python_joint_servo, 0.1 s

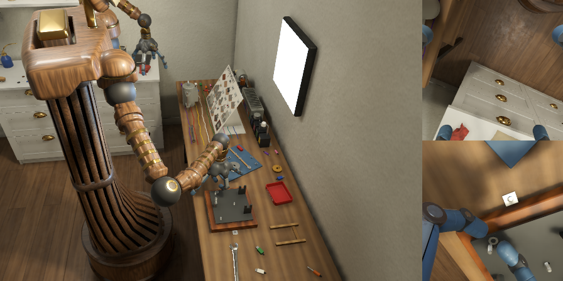R joints 84 66 -113 123 57 -85 123, 474 -374 889, 0 0 -100, 20 -98 0, 24, tips 0 -22 163, 140 0 163, 0 21 163, -146 0 158. L joints 107 123 -112 139 100 -52 83, 329 528 1127, 0 0 -100, -49 -87 0, 195, tips 0 110 179, 110 0 179, 0 -110 179, -110 0 179. Torso joints 448. Base. Camera 17 -1461 2166, 27 72 -64, 94 -33 2
right.servo_j([1.469, 1.154, -1.977, 2.142, 1.002, -1.489, 2.150])
right.gripper.move(0.024)
right.move_thumb(0.000, -0.022, 0.163)
right.move_index(0.140, 0.000, 0.163)
right.move_middle(0.000, 0.021, 0.163)
right.move_ring(-0.146, 0.000, 0.158)
left.servo_j([1.860, 2.155, -1.947, 2.426, 1.741, -0.905, 1.456])
left.gripper.move(0.195)
left.move_thumb(0.000, 0.110, 0.179)
left.move_index(0.110, 0.000, 0.179)
left.move_middle(0.000, -0.110, 0.179)
left.move_ring(-0.110, 0.000, 0.179)
torso.move(0.448)
base.move(0.000, 0.000, 0.000)

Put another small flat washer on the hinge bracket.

right.servo_j([1.348, 1.114, -1.934, 2.089, 0.996, -1.515, 2.207])
right.move_index(0.143, 0.000, 0.160)
right.move_middle(0.000, 0.022, 0.162)
left.servo_j([1.862, 2.155, -1.945, 2.426, 1.743, -0.904, 1.454])
